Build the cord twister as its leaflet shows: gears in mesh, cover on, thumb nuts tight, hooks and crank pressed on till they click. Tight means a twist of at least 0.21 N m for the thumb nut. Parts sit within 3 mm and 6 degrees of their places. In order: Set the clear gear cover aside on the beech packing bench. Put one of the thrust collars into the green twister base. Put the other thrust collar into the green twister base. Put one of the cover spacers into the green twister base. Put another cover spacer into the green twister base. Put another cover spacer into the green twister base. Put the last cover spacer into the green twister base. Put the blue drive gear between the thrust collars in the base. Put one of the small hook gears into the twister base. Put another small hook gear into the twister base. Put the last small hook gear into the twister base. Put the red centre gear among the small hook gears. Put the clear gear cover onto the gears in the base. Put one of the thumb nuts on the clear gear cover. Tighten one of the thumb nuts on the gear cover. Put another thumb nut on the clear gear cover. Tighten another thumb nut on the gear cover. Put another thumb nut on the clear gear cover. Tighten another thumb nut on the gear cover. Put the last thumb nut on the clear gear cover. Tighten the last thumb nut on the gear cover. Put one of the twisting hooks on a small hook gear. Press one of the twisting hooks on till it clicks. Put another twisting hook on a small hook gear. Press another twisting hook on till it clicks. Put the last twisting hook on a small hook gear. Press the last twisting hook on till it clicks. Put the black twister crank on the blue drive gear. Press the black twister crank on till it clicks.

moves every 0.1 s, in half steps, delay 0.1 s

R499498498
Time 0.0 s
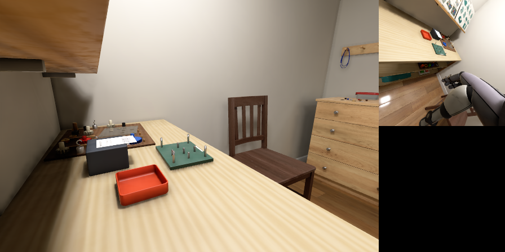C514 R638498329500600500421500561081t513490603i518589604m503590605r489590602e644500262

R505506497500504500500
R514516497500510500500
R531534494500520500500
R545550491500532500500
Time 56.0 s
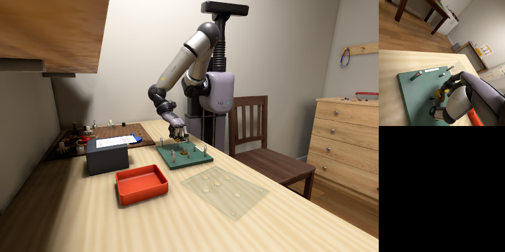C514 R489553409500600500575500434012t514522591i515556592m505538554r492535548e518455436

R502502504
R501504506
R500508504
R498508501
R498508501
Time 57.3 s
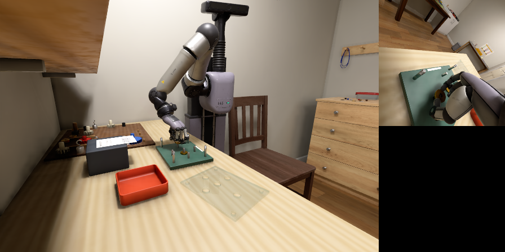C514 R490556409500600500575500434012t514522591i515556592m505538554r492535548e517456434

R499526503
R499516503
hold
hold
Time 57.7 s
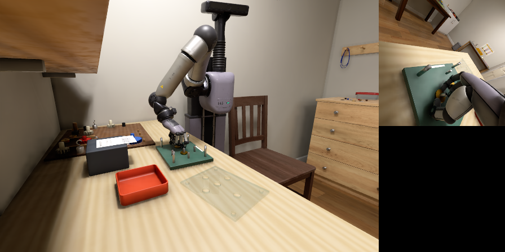C514 R489559409500600500575500434012t514522591i515556592m505538554r492535548e515459432

Rt500502499i500496498r500501500
Rm500500501
hold
Rt500501500i500497499
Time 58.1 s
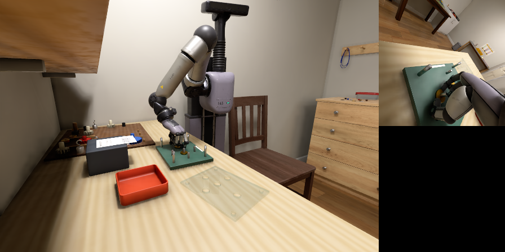C514 R489560410500600500575500434012t514522591i514556592m505538555r492536548e515459432

R501498502t500499500i500499500m500500499r500499500
R501496502t500498500i500501500m500500499
R501494502t500497500i500503500
R501486502t500496500i500504500
R503474501t499496500i499505500m500500502r500500502
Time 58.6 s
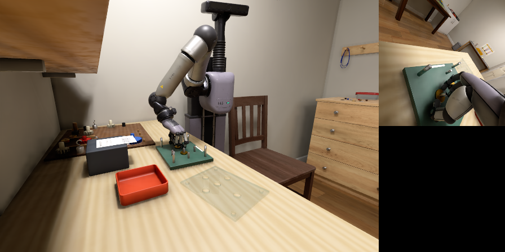C514 R489559410500600500575500434016t514519591i514558592m505538554r492535548e515459432

R503464501m500499504r500499504
R501462502t500499500m500500505r500499505
R502468504m500500505r500500504
R501482502m500500504r500500503
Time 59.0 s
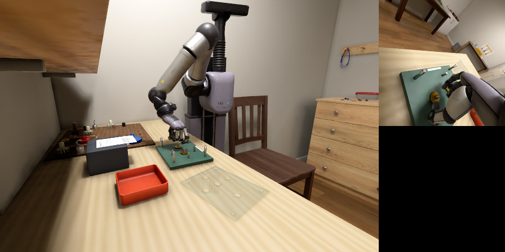C514 R489554410500600500575500434021t513516591i514562592m505537559r492534553e517456435

R502492499
hold
hold
hold
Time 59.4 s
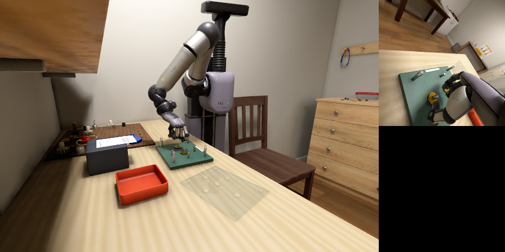C514 R489553410500600500575500434021t514516591i514562592m505537562r492534555e518455436

hold
Rt500499503i500503504m500500504
Rt500492510i501511511m499503519
Rt502481513i503520512m499522536
Rt501478509i503519507m500544536
Rt499483503i505513502m501547522
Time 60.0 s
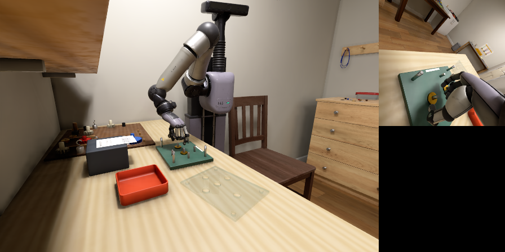C514 R489553410500600500575500434038t514507601i514576603m504541584r492534555e518455436

Ri504506500m501531506
Rt498496499m501514500
hold
R501496502
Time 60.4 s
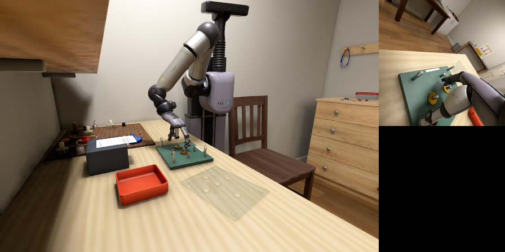C514 R489553410500600500575500434081t513491604i519589604m505588606r492534555e518455436

R499478503
R490460503t500504501i501496501m500496500
R464442506500498500500t500512502i500488501m500488500
R432438510500494500500t500512501i500490500
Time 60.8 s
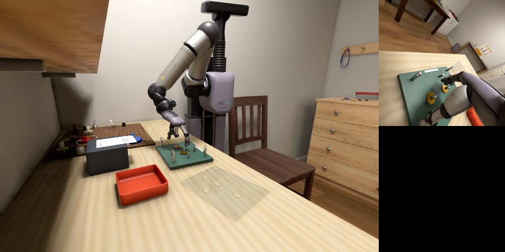C514 R489550410500600500575500434081t513490604i520586605m506588605r492534555e519454437

R398452517500492500500t500512500i500494499m500489500
R374474523500490500500t500509500i500493499m500488500
R363498529500490500500t500511500i500490500m500488500
R359516534501490502500t500512500i500489500m500488500
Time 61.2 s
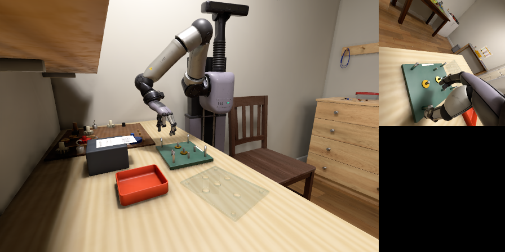C514 R475542412500600499578500437055t513506605i520574606m506573606r492534555e510452438

R361524537501490502500i500494500m500495500
R361528537501490502500t500503500i500495500m500496500
R362528534500490500500t500499500i500498500m500499500
R361526530500490500500t500504499i500496499m500496499
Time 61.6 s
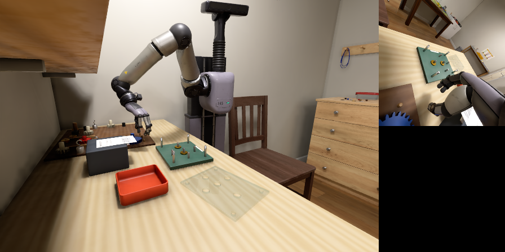C514 R452545417500600500581500442034t513516605i520563606m506563606r492534555e489457434

R364518517501488502500t500502500i500498500m500499500e385560515
R374508507501488502500t500504499i500497499m500498499
R401500497t499500500i501500500m500501500
R431496494499494503500t500499500i500501500
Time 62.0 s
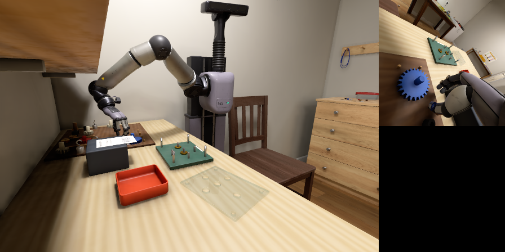C514 R429549420501600500585499447029t513518604i520560605m505560605r492534555e470467435

R462496493t500499500
hold
R500500500500500500500
hold
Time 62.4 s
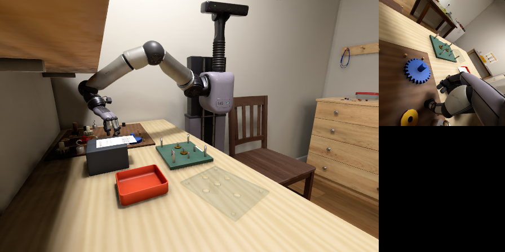C514 R422549420500600500586500449030t513518604i520561605m506561605r492534555e465470436

hold
hold
hold
R503498501e502508492
Re511522478
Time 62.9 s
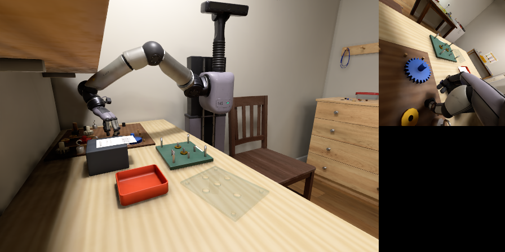C514 R422549420501600500586500449030t513518604i520561605m506561605r492534555e465471437

Re519538464
Re522552456
Re521554459
Re518558463
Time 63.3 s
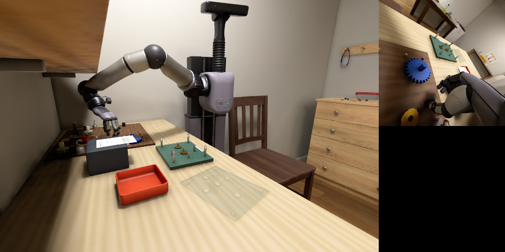C514 R422549420501600500586500449030t513518604i520561605m506561605r492534555e467476432

Re518562465
Re512562471
hold
hold
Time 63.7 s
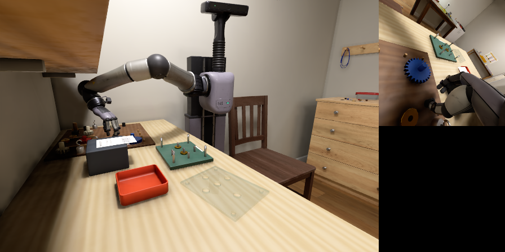C514 R422549420501600500586500449030t513518604i520561605m506561605r492534555e471485426

hold
hold
hold
R495512498
R488524495t500502500i500497500m500497500e482498512
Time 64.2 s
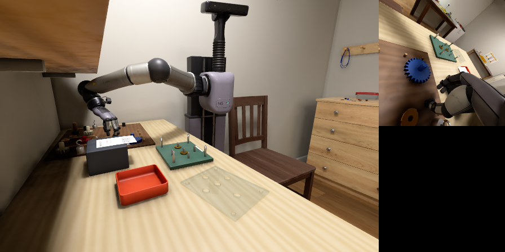C514 R422549420501600500586500449030t513518604i520561605m506561605r492534555e471488425

R488536495499500503500t500504500i500499500m500498500e475492516
R493538495t500502500i500498500m500498500e476486518
R499528498t500503500m500499500
Rt500499500i500501500m500501500
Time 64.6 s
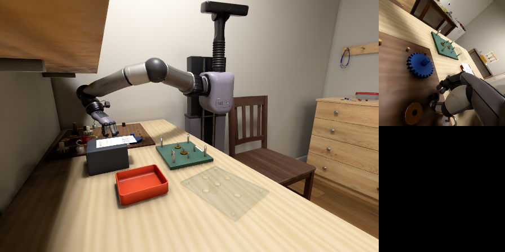C514 R420554419500600500586500449025t513521604i520559605m505559605r492534555e468487427

R503504501500500500500t500499500i501500500m500499500
Rt500503500i500496500m500496500
hold
Rt500504500i500495500m500495500
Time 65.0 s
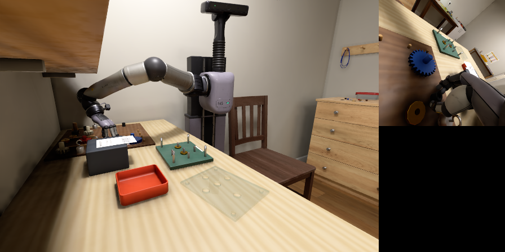C514 R420556419500600500586500449024t513521604i520558605m505557605r492534555e467486427

Rt500504500i500495500m500495500
Ri500495500m500495500
Rt500504500i500495500m500495500
Rt500499500i500495500m500501500
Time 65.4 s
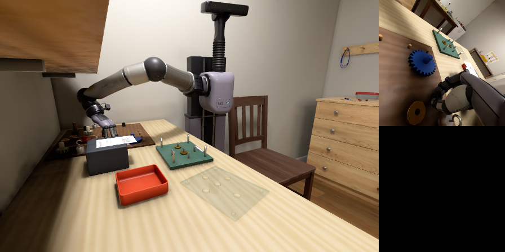C514 R420556419500600500586500449014t513525604i520552605m505552605r492534555e467486427

Rt500504499i500499499m500499499
R500500500t501509497i499498498m500497498r500500499
Rt501510497m500496498r500500497
Rt501508498i499497499
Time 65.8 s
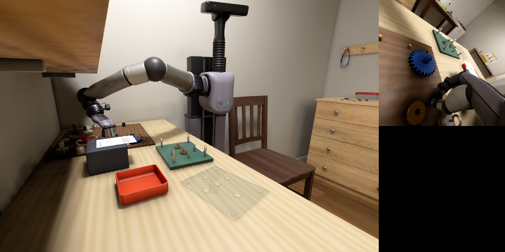C514 R420556419500600500586500449012t513526604i520550605m506551605r492534555e467486427

Rr500500498
Rr500500498
Rt500507498i499496499r500500498
hold
Rt500508498m499496499r500500498
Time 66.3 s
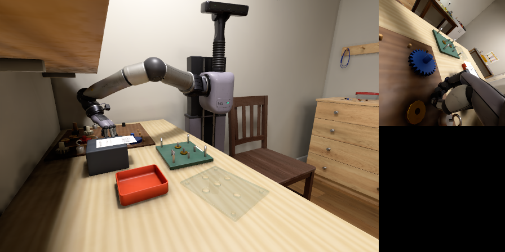C514 R420556419500600500586500449011t513527604i520551605m506551605r492534551e467486428

Rr500500498
R503492501r500501498
R503478501e496478509
R510470501500498500500e505466509
R524470503500492500500e517466502
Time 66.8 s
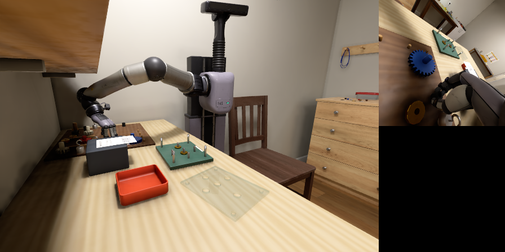C514 R420555419500600500586500449011t513527604i519551605m505551605r492535548e467485428

R554472503500482500500r500501499e540464490
R588472502500472500500e564446488
R615474501500466500500e587440484
R633476498500462500500t500509497i500495498m500495498r500501499e604446482
